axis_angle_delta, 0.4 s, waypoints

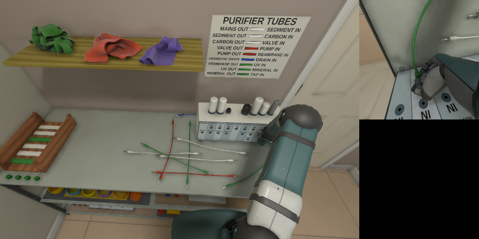R 627 -355 883, 60 -68 -42, -6 48 -87, 3, tips 18 34 106, 18 58 108, 6 45 62. Base. Head 2 48. Camera 18 176 1709, 67 2 -74, 4 -100 0

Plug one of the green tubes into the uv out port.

position: 0.4 0.0 0.1; rotation: 0.08 -0.90 0.43 0.4; gripper: 1.0; thumb: -0.1 -0.6 0.1; index: -0.1 0.6 0.0; middle: 0.0 -0.1 0.2
base: 0.0 0.0 0.0
